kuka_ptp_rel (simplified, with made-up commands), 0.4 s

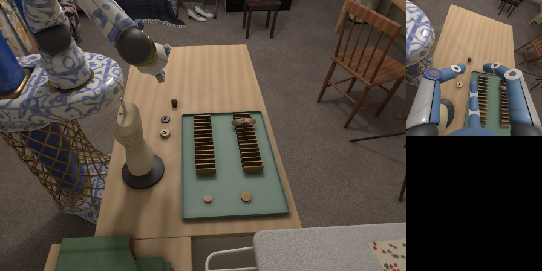R joints 55 23 13 106 33 84 -37, 394 -123 326, 9 74 -67, 96 -25 -14, 38, tips 0 -27 147, 23 14 147, -24 13 147. Torso joints 591. Base. Camera 475 -846 803, 5 66 -75, 100 -8 0

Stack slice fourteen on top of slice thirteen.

PTP_REL {A1 -11.24, A2 9.92, A3 4.36, A4 -14.29, A5 -13.64, A6 -4.76, A7 -8.52}
GRIP(37.7)
